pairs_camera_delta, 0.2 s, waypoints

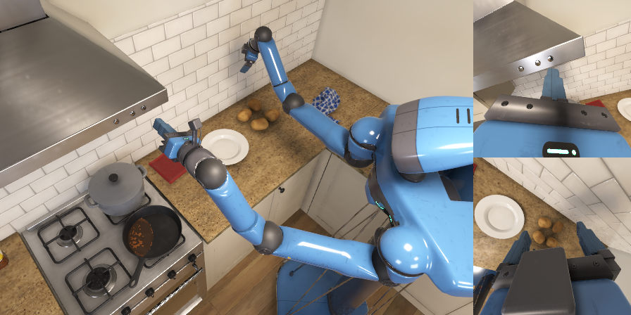R 39 -469 1612, -33 22 92, 12 -95 27, 94. L -214 -90 912, -68 -58 44, 61 -12 78, 0. Camera 1426, 4 -63 -77

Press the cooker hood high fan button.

R: position x=+0 y=+0 z=+1 rotation rx=-0.2 ry=+0.3 rz=-0.3 | L: position x=-22 y=-24 z=+6 rotation rx=+0.0 ry=-0.3 rz=-0.2
